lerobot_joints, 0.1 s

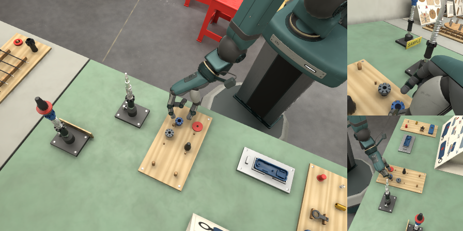R joints 10 27 136 -31 46, 550 -52 57, 37 37 -85, 71 -71 0, 19, tips 15 23 124, 15 71 125, 6 43 74. Torso joints 587. Camera 831 161 718, -35 -30 -89, -75 66 7
{"j1.pos": 10.1, "j2.pos": 27.5, "j3.pos": 135.7, "j4.pos": -30.7, "j5.pos": 45.6, "grip.pos": 20, "thumb_x.pos": 15.1, "thumb_y.pos": 23.1, "thumb_z.pos": 124.3, "index_x.pos": 15.5, "index_y.pos": 70.5, "index_z.pos": 125.4, "middle_x.pos": 6.1, "middle_y.pos": 43.3, "middle_z.pos": 74.0, "t1.pos": 586.9}

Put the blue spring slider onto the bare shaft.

{"j1.pos": 9.6, "j2.pos": 28.3, "j3.pos": 136.4, "j4.pos": -32.2, "j5.pos": 46.0, "grip.pos": 20, "thumb_x.pos": 15.3, "thumb_y.pos": 22.6, "thumb_z.pos": 124.3, "index_x.pos": 15.4, "index_y.pos": 71.1, "index_z.pos": 125.4, "middle_x.pos": 6.0, "middle_y.pos": 43.5, "middle_z.pos": 73.7, "t1.pos": 586.9}
